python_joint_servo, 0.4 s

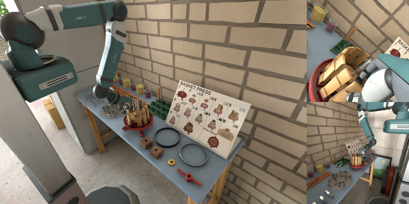R joints 13 79 132 -72 2, 371 -56 976, 7 1 -100, 97 -25 6, 9, tips 15 29 124, 15 62 126, 7 44 65. Torso joints 988. Base. Camera -130 -664 1535, 65 53 -55, 59 -80 -7
arm.servo_j([0.230, 1.382, 2.302, -1.252, 0.034])
arm.gripper.move(0.009)
arm.move_thumb(0.015, 0.029, 0.124)
arm.move_index(0.015, 0.062, 0.126)
arm.move_middle(0.007, 0.044, 0.065)
torso.move(0.988)
base.move(0.000, 0.000, 0.000)

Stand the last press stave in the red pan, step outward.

arm.servo_j([0.226, 1.314, 2.359, -1.240, 0.034])
arm.gripper.move(0.011)
arm.move_thumb(0.015, 0.028, 0.124)
arm.move_index(0.015, 0.064, 0.126)
arm.move_middle(0.007, 0.044, 0.070)
